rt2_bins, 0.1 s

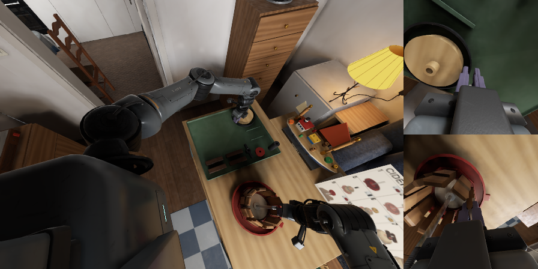R 496 -96 150, 0 -1 -100, 81 -59 0, 11. L 560 450 50, 0 0 -100, -93 -37 0, 14. Base. Camera 180 59 824, 14 42 -90, 95 -32 0

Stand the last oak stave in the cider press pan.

0 128 128 127 128 128 128 174 128 128 122 126 129 128 255 128 128 128
